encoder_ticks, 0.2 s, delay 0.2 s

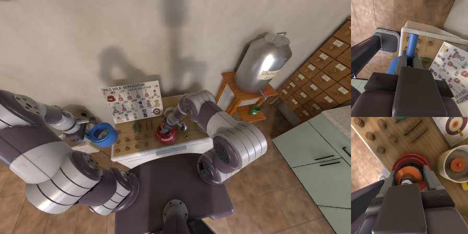R joints -15 4 84 69 75 20 -119, 406 -20 142, 19 40 -90, 89 -46 -1, 72. L joints 35 9 32 101 0 38 55, 351 390 289, 0 0 -100, 100 1 0, 18. Torso joints 875. Base. Camera 10 -13 887, 52 -12 -84, -22 -98 0
1880,2099,2998,2829,2904,2280,694,72,2443,2149,2410,3194,2050,2482,2679,18,875,0,0,2048

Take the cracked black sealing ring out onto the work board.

1881,2097,2990,2838,2898,2281,701,63,2443,2150,2410,3193,2052,2484,2678,0,875,0,0,2048
